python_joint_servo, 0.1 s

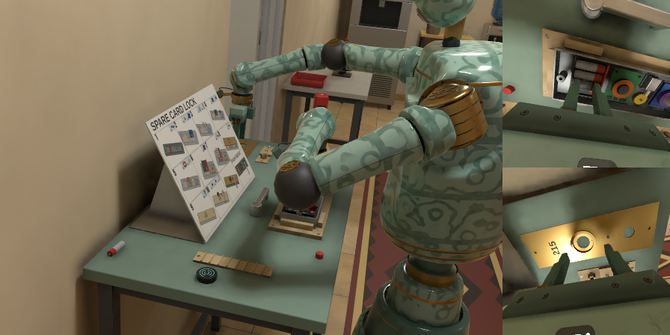R joints 98 30 -116 51 130 -83 42, 622 -316 56, 1 -1 -100, 2 -100 1, 66. L joints 67 25 -82 122 107 -124 136, 338 59 45, 1 0 -100, 0 -100 0, 24. Torso joints 324. Base. Camera 208 1251 613, 21 -90 -37, -96 -26 8
right.servo_j([1.712, 0.518, -2.030, 0.894, 2.277, -1.449, 0.725])
right.gripper.move(0.066)
left.servo_j([1.175, 0.432, -1.429, 2.125, 1.861, -2.162, 2.376])
left.gripper.move(0.024)
torso.move(0.324)
base.move(0.000, 0.000, 0.000)

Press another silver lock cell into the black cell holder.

right.servo_j([1.717, 0.522, -2.031, 0.902, 2.275, -1.449, 0.729])
left.servo_j([1.215, 0.464, -1.420, 2.152, 1.901, -2.164, 2.376])
